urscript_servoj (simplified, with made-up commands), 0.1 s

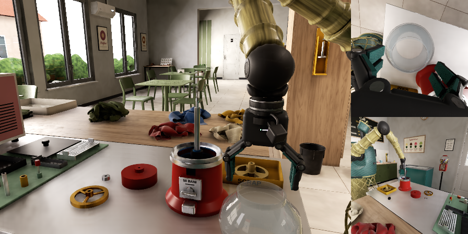R joints 123 10 47 110 -64 -50 18, 633 69 157, 0 -1 -100, 85 -52 0, 112. Torso joints 683. Base. Camera 903 513 415, -19 -95 -24, -98 20 -2
servoj([2.1470, 0.1695, 0.8171, 1.9139, -1.1083, -0.8654, 0.3188])
rq_move(1)
set_torso([0.683])
set_base([0.000, 0.000, 0.0000])

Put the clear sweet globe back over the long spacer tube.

servoj([2.1406, 0.1651, 0.8102, 1.9122, -1.1136, -0.8563, 0.3211])
set_base([0.000, 0.000, 0.0001])
